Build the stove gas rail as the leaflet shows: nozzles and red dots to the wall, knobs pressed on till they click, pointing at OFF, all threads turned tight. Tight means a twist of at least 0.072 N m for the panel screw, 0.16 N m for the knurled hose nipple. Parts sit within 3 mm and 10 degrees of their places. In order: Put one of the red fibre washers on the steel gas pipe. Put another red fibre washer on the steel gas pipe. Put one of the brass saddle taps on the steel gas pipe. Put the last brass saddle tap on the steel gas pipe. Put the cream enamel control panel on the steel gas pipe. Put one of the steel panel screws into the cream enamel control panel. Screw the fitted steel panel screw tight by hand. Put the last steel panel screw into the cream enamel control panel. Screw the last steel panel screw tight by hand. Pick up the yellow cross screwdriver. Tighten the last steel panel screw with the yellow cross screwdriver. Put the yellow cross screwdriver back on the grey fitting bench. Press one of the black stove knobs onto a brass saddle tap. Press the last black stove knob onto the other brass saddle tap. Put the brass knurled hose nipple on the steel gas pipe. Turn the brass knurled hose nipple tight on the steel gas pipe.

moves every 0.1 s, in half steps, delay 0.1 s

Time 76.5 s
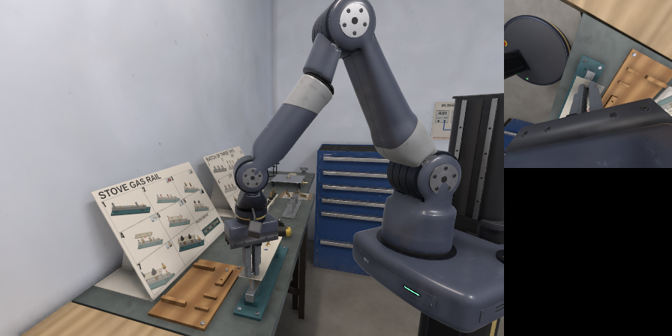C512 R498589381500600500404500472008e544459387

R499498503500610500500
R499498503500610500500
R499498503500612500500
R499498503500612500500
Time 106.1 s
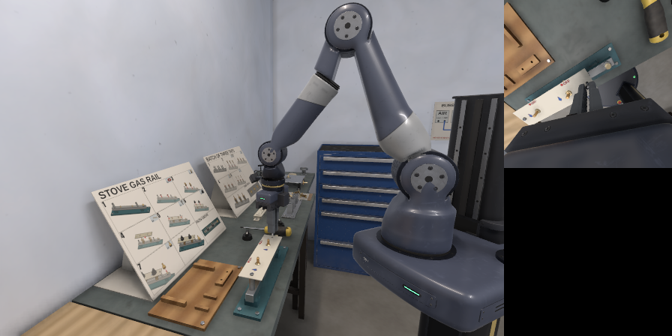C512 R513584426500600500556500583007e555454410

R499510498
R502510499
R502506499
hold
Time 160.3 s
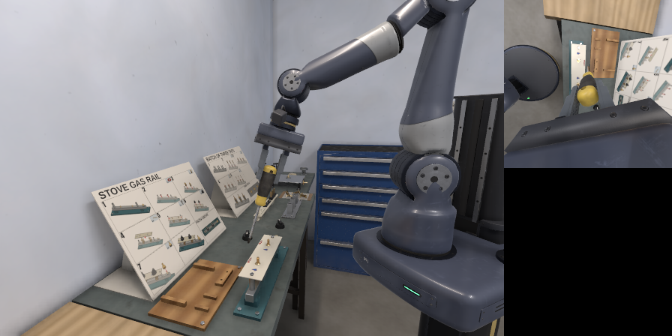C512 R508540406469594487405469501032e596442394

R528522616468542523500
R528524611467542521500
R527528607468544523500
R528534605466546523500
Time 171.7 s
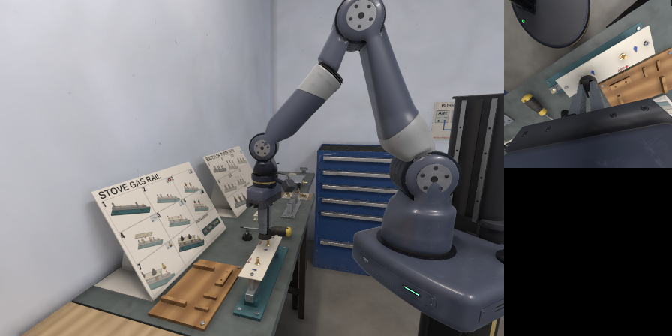C512 R506578411500600500449500414011e556452402

R484500429498478501500
R487502441498482501500
R491506459500488500500
R495508476500492500500
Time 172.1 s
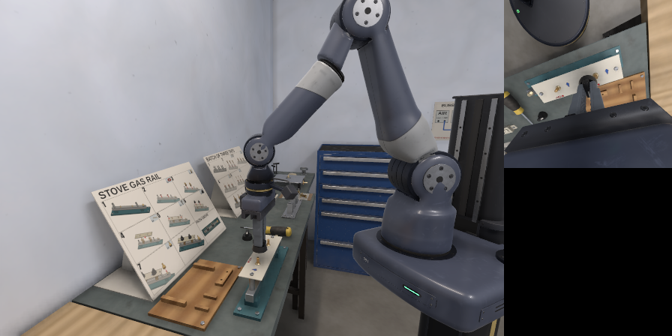C512 R502578395500600500465500406011e554453395

R498506490
hold
hold
hold
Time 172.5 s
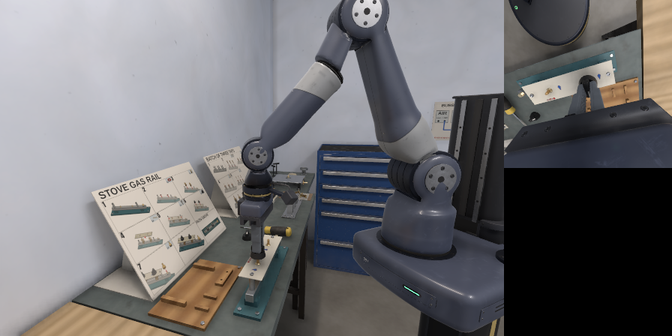C512 R501580392500600500468500405011e553453393

hold
hold
R501498502
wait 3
R503504501
R503508501
R503514501
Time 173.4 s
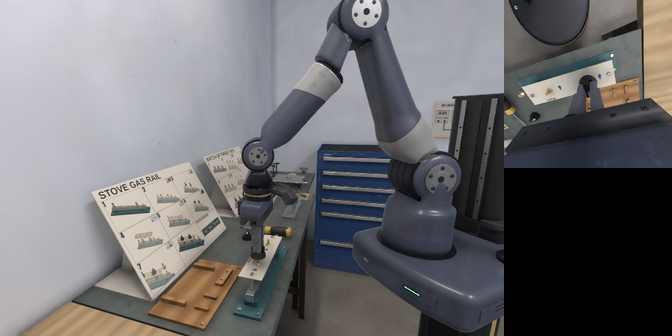C512 R502580392500600500468500405011e553453393

R500518500
R500514500
R500510500
hold
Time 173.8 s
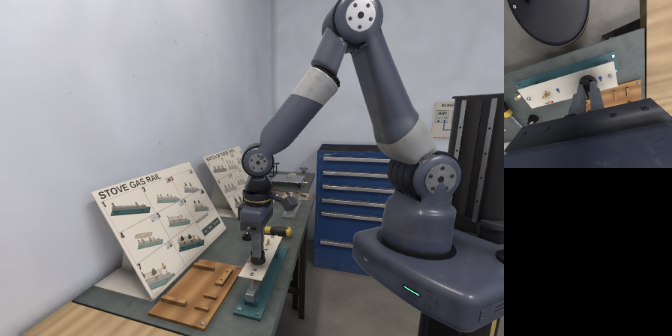C512 R501583392500600500468500405011e550455393

R503502501
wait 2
R501506502
R501512502
R503518501
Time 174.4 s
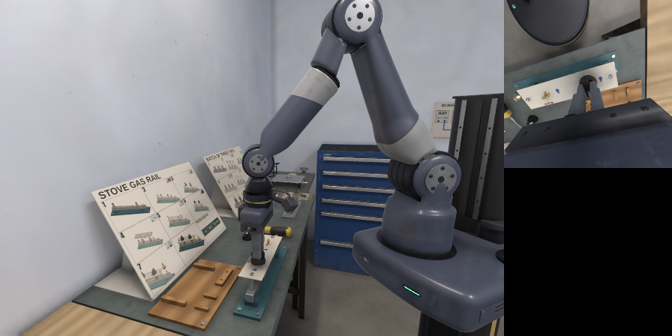C512 R501584392500600500468500405011e549455393

R503522501
R502522499
hold
R503516501
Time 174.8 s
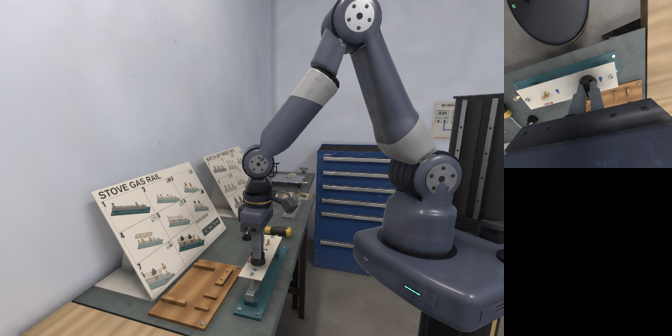C512 R501584392500600500468500405011e549455393

R503508501
R503500501
R503494501
hold
R502492499
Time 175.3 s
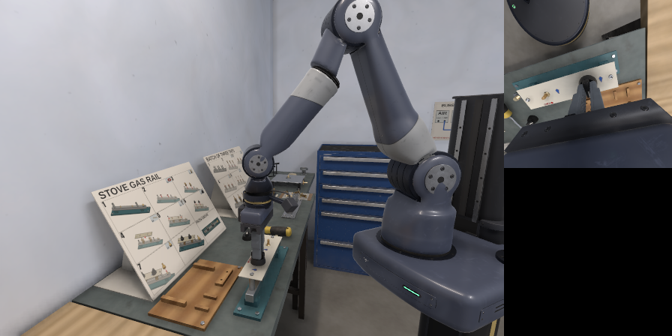C512 R501584392500600500468500405011e550455393

hold
hold
R503492501500498500511
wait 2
R500500500
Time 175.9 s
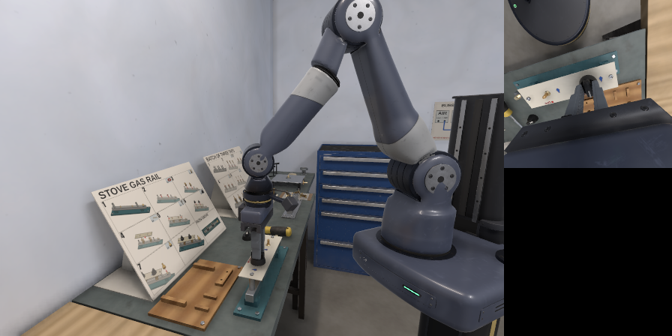C512 R502583392500600500469500405022e550455393

hold
hold
hold
R500488500
R501478502500500500503
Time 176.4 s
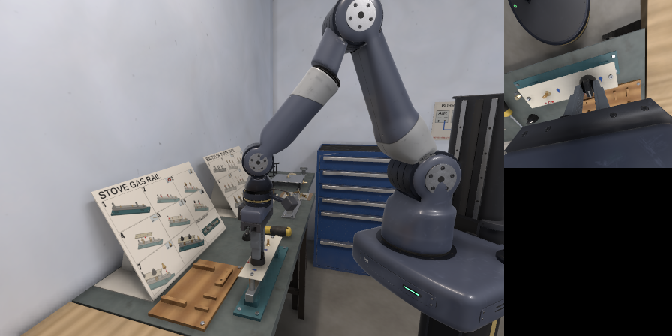C512 R502583392500600500469500405022e550455393

R500476506500498500500
R500480513500492500500
R497488533500476500500
R495496555500460500500
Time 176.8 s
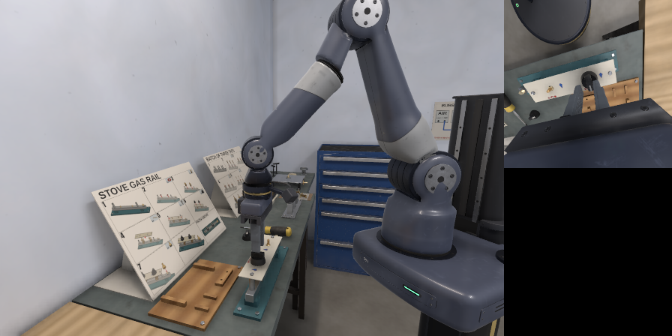C512 R501579394500600500471500404022e553453394

R490500576500444500500
R487500592500434500500
R487500599502430499500
R489500596503430501500
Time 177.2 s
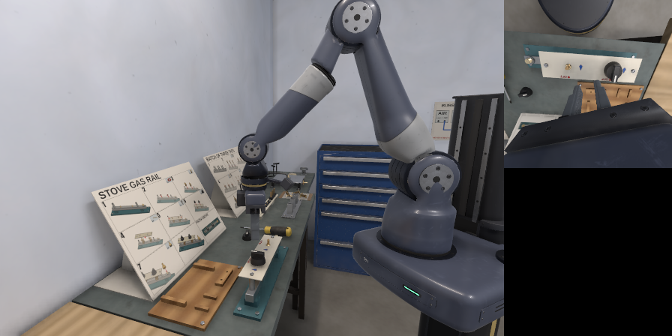C512 R499578409500600499511499401025e552454401

R489502598503426501500
R489508596502428499500
R487522598502428499500
R487538598502428499500
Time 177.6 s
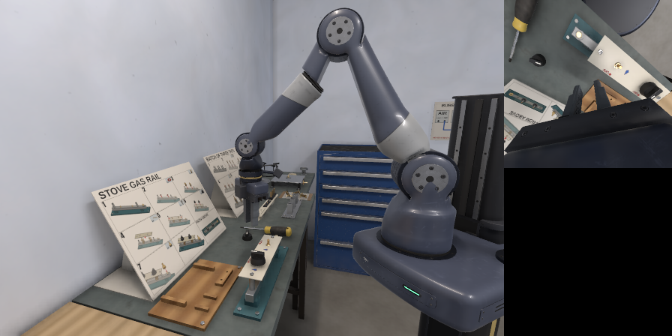C512 R497579430500600500561500420025e550457411

R489552596503430501500
R489562596503430501500
R490562587502434499500
R490556576500442500500
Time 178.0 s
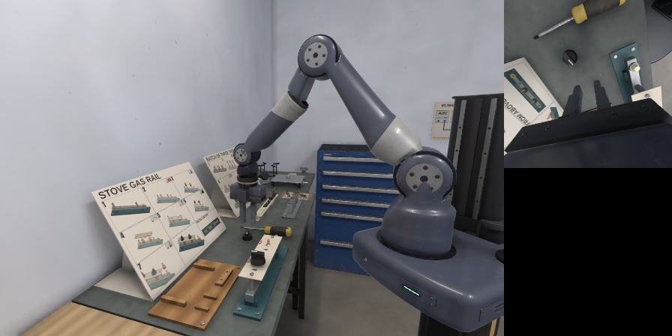C512 R494590452500600500593500463025e542467425

R492542554501458502500
R495524532503474501500
R499510513503488501500
hold
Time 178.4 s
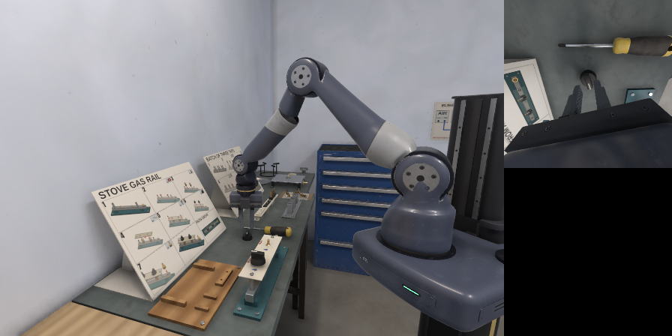C512 R492599465500600499600500495025e538476434

hold
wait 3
R501498497
hold
hold
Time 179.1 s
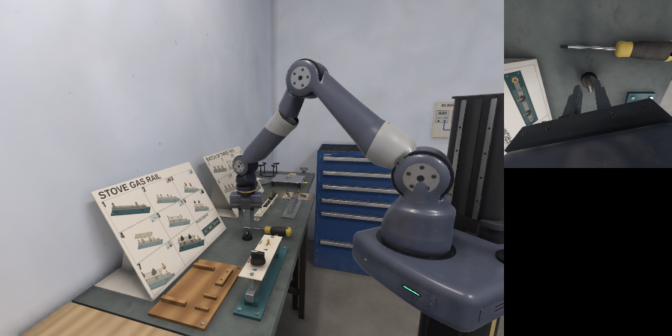C512 R492600465500600500600500497025e538476434

hold
R501504497500502500500
R503510497500504500500
R503518497500504500500
R503524497
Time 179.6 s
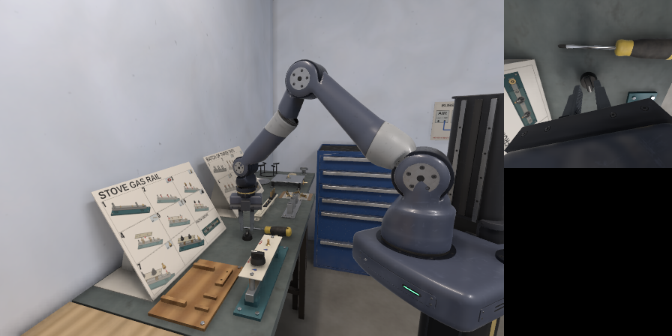C512 R493602465500600500600500495025e537477434

R501520497500502500500
R501512497
R502504499
hold
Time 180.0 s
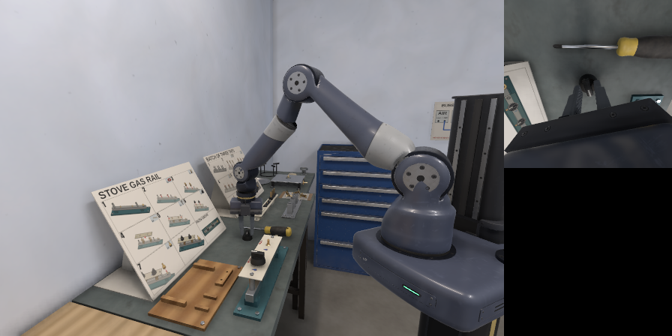C512 R493605464500600500600500494025e535479435

R502500499500500500475
hold
hold
hold
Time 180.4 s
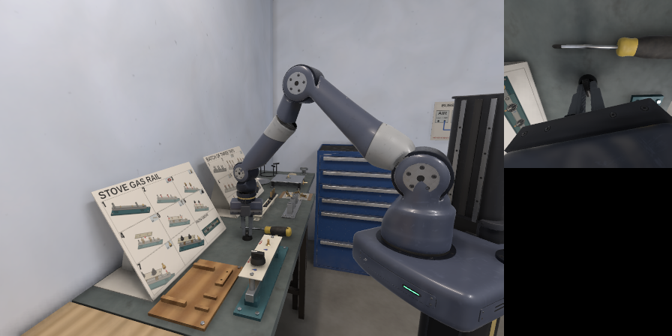C512 R493606464500600500600500494012e535479436

hold
hold
R505488490500510500500
R509476478500524500500
R514456457500544500500
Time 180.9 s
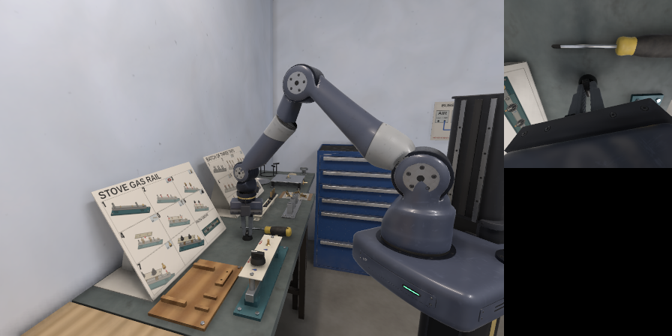C512 R493605463500600500600500491011e536478435

R520440439500564500500
R527428422500580500500
R530428414498590501500
R531430410498596501500
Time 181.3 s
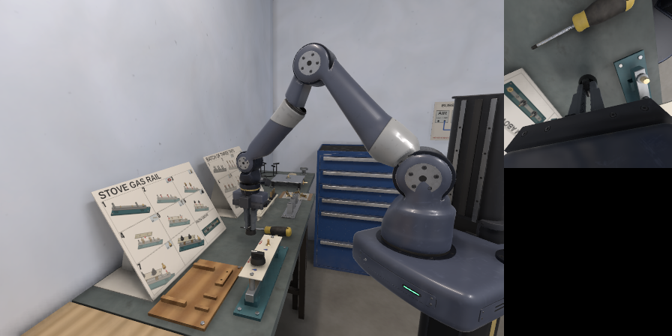C512 R497593451500600501585500448011e542467425

R531436410497596499500
R531454410497596499500
R531472412498594501500
R528488419498586501500
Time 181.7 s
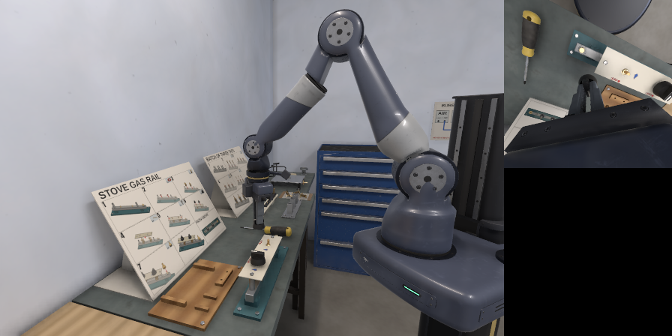C512 R503580431500600501528501404011e553455411

R523498430497572499500
R516506451497552499500
R510510471498534501500
R504506488498516501500
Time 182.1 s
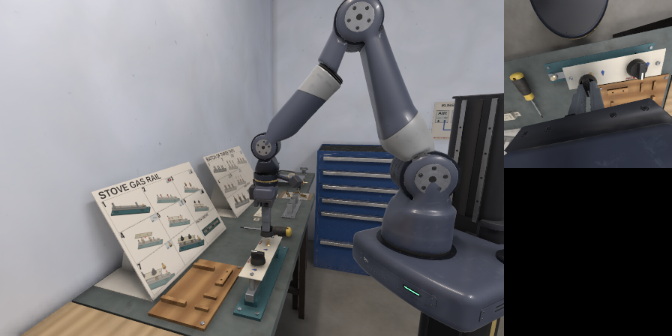C512 R508579416500600500475500403011e557452404

hold
hold
hold
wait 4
R501504502
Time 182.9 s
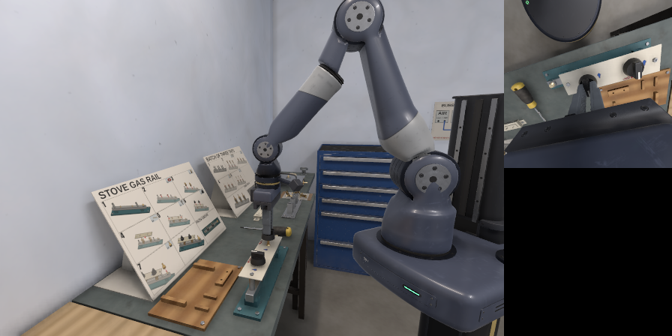C512 R509580415500600500468500405011e557452404

R501510502
R502514499
R502516499
R500514500
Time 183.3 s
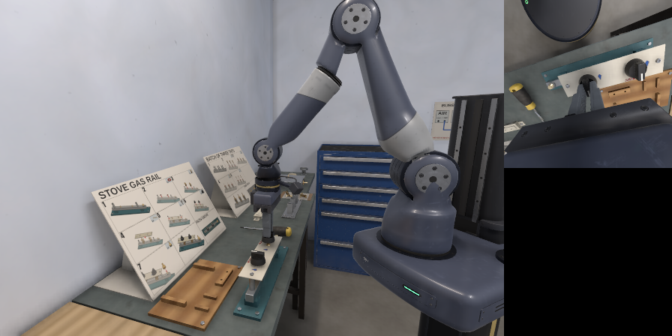C512 R509582415500600500468500405011e555453404

R501510502
hold
R502502499
hold
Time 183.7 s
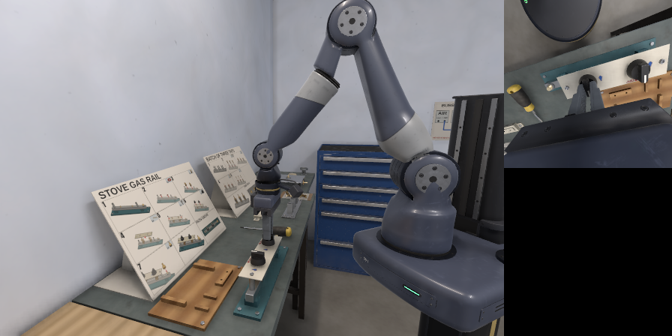C512 R509584415500600500468500405011e553454405

hold
R500508500
R500514500
R502520499
R500522500
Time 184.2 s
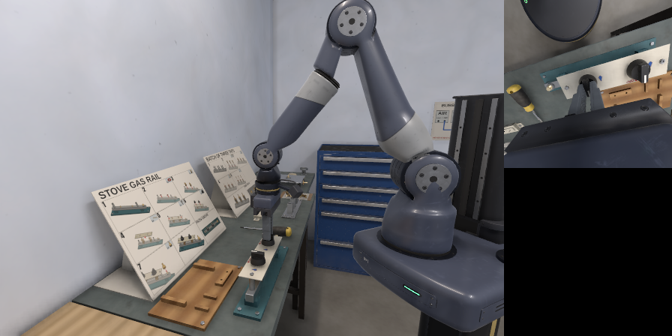C512 R509584415500600500468500405011e553454405

R500524500
hold
R502516499
R502510499
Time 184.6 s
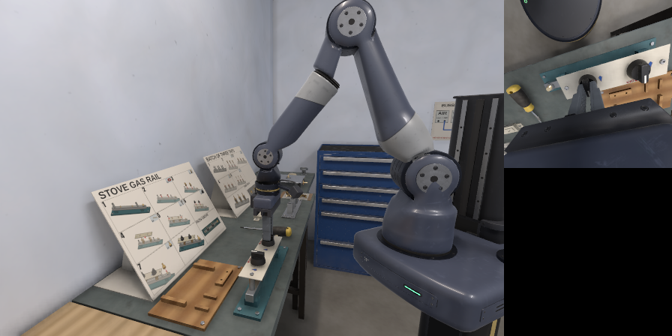C512 R509584415500600500468500405011e553454405

R502502499
R502496499
R502494499
hold
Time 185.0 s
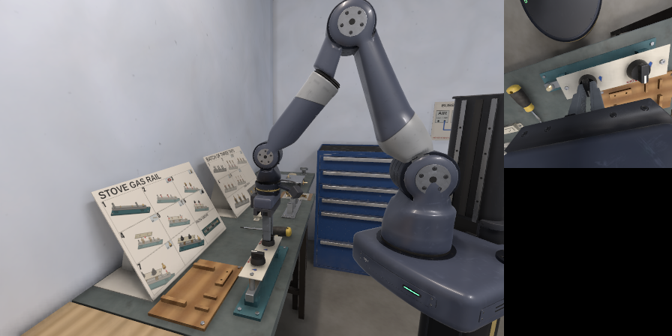C512 R509584415500600500468500405011e553454405

hold
R501494502500500500511
hold
hold
R502500499
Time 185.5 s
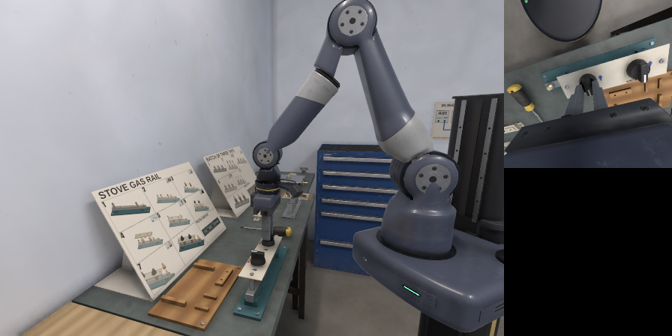C512 R509583415500600500468500405022e554453404

hold
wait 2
R500492500
R500482500
R500468500
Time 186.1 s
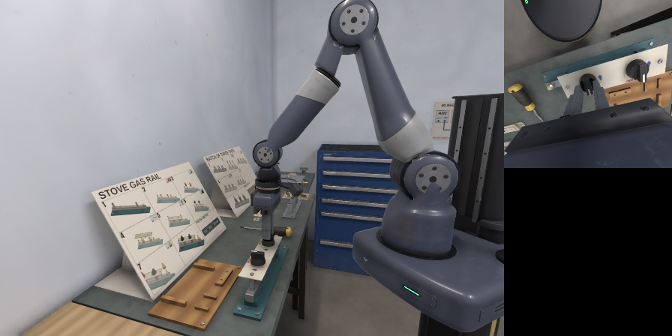C512 R509582415500600500468500405022e554453404

R502462499
R502466499
R500478500
R501488502
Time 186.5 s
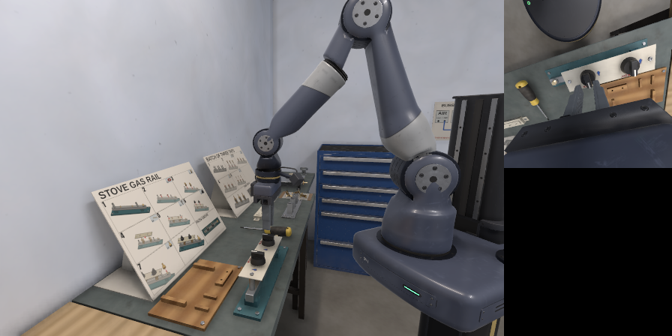C512 R509575415500600500468500405022e560450403

hold
hold
hold
B499499500
B496494500
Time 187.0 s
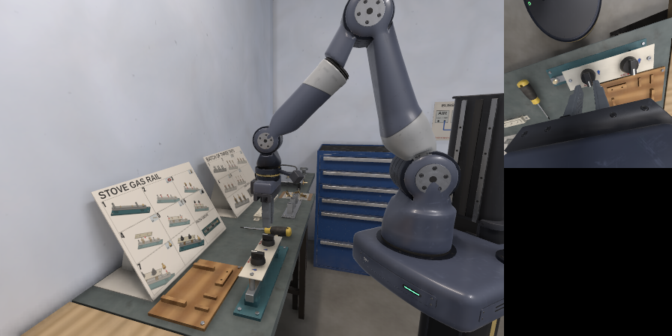C512 R509574415500600500468500405022e561450403

B491488500
B486481500
B482475500
R501500502 B478469500
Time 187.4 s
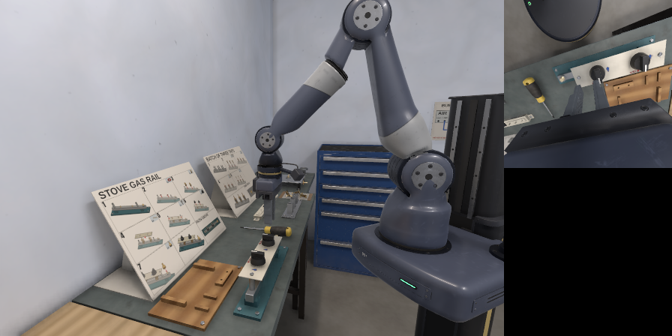C512 R511574422500600500468500405022e563450409

B474464500
B470459500
B468456500
B465452500
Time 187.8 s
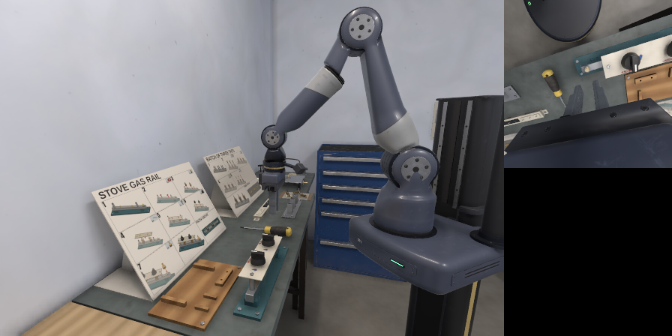C512 R516574442500600500468500405022e567450427

B462448500
B461446499
B459444499
B459444500
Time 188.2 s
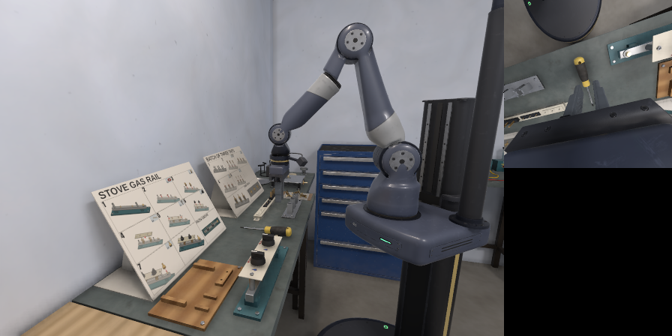C512 R523574470500600500468500405022e574450454

B459443500
B460444500
B460445500
B462447500
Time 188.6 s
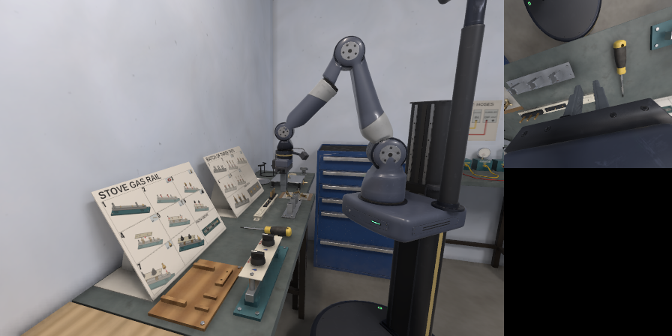C512 R531574500500600500468500405022e582450484

B463448500
B466453500
B468457500
B471461500
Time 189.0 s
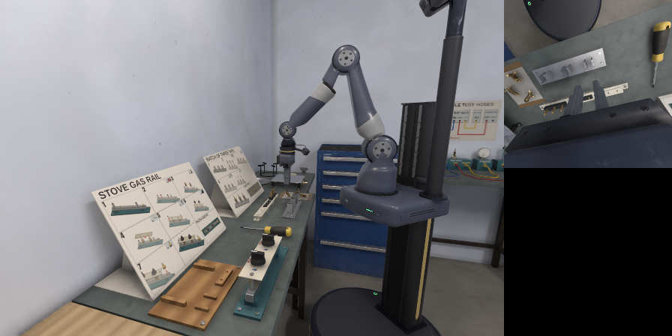C512 R537574526500600500468500405022e589450511

B475466500
B480472499
B484477499
B488484500
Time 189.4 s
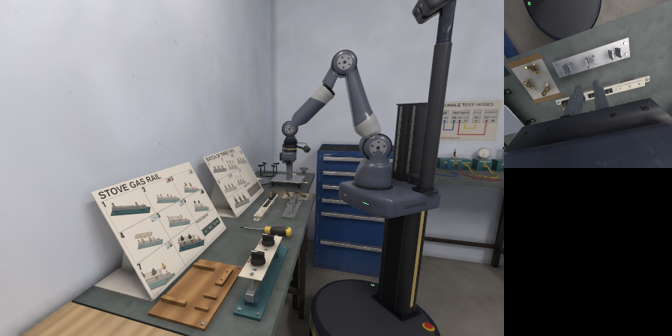C512 R542574543500600500468500405022e594450529

B492489501
hold
hold
hold
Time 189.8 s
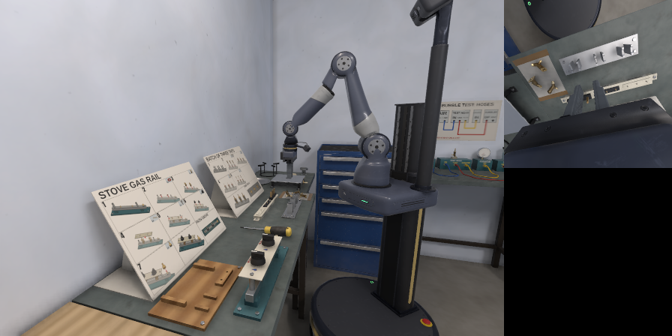C512 R543574548500600500468500405022e595450535

hold
hold
R503500507500496500517
R504500516500492500500
R505502530500484500500
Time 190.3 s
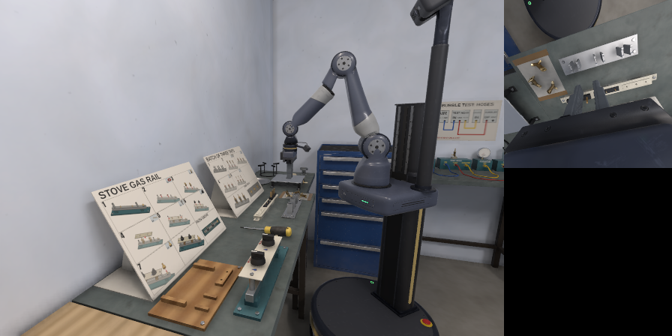C512 R543574548500600500469500405022e595450535

R505502543500476500500
R505504560500466500500
R506506574503458501500
R503510588501452504500
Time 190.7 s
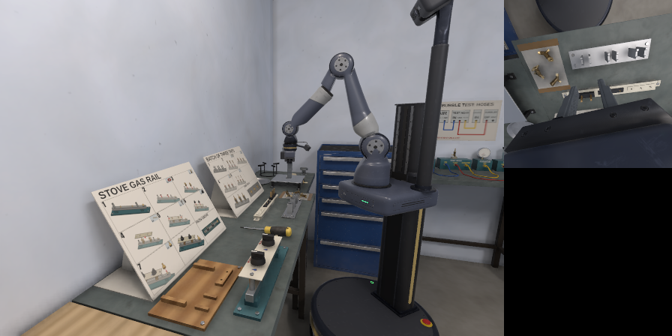C512 R544575557500600499487499401039e595451539

R495512602500444504500
R487514609500438506500
R482518607499438509500
R473522606498438511500
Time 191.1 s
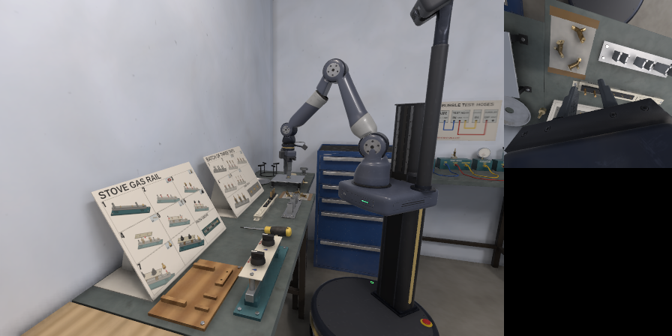C512 R543578578497600498527499404039e592454550

R466524602496436512500
R456524595493438511500
R449526592493440509500
R440530584493444509500
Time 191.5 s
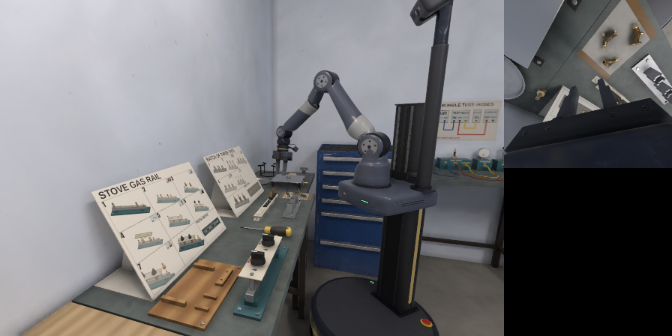C512 R536583601491599490568499427039e586465567

R433532578490450508500
R427534568491460505500
R423532556493470505500
R425530545495478504500
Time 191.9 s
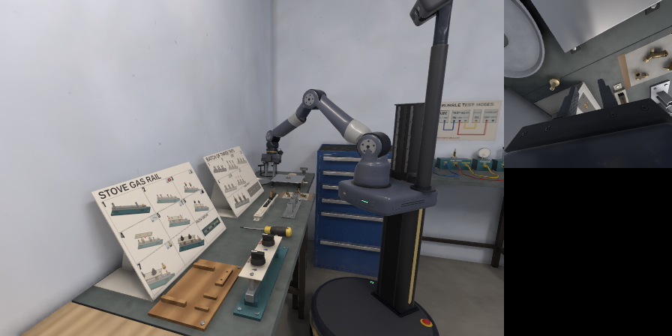C512 R522590618491597479590499457039e576484581

R433524533497486503500
R444520521
R456514514501498502500
R469508509
